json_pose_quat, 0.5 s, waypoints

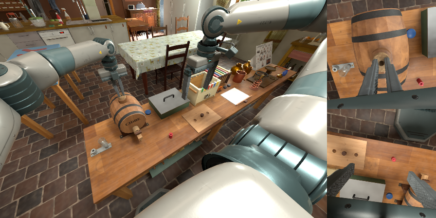R 384 -404 409, 0 0 -100, 0 100 0, 128. L 703 -121 306, 0 0 -100, -3 -100 0, 15. Base. Camera 121 -47 729, 57 -38 -73, -55 -83 0
{"right": {"position": [0.384, -0.404, 0.409], "rotation": [0.000, 0.000, -1.000, -0.001], "gripper": 0.128}, "left": {"position": [0.703, -0.121, 0.306], "rotation": [0.001, 1.000, -0.017, 0.002], "gripper": 0.015}, "base": [0.000, 0.000, 0.000]}

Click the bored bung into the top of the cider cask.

{"right": {"rotation": [0.001, 0.000, -1.000, -0.001]}, "left": {"position": [0.701, -0.122, 0.281], "rotation": [0.000, 1.000, -0.017, 0.001]}}
